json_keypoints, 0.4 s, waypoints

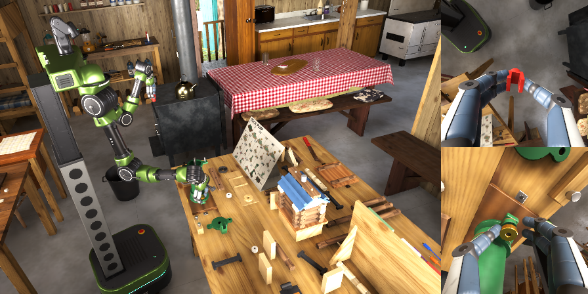R 406 -461 85, -6 13 -99, -90 -43 0, 33, tips 0 -30 147, 12 21 146, -12 19 146. L 521 371 371, 0 1 -100, 67 74 1, 18, tips 0 18 144, 12 -17 145, -12 -17 145. Base. Camera -118 -1600 1190, 42 73 -54, 84 -54 -7
{"right": {"points": [412.7, -476.0, 204.3, 430.0, -449.3, 85.5, 381.9, -472.3, 85.3], "thumb": [0.0, -30.2, 146.7], "index": [11.5, 21.3, 146.1], "middle": [-11.5, 19.2, 146.3]}, "left": {"points": [520.6, 369.8, 490.6, 533.5, 385.5, 370.8, 507.7, 357.1, 370.5], "thumb": [0.0, 18.4, 144.1], "index": [11.5, -17.0, 145.4], "middle": [-11.5, -17.4, 144.9]}, "base": [0.0, 0.0, 0.000]}

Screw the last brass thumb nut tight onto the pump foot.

{"right": {"points": [440.5, -466.5, 203.2, 444.1, -446.3, 84.3, 422.0, -456.9, 84.4], "thumb": [0.0, -9.8, 141.7], "index": [11.5, 22.2, 146.2], "middle": [-11.5, 19.2, 146.5]}, "left": {"points": [520.5, 368.0, 491.7, 528.6, 378.5, 371.8, 512.6, 360.9, 371.5], "thumb": [0.0, -5.0, 133.7], "index": [11.5, 2.9, 136.7], "middle": [-11.5, 2.7, 135.9]}, "base": [-0.3, -0.3, -0.002]}
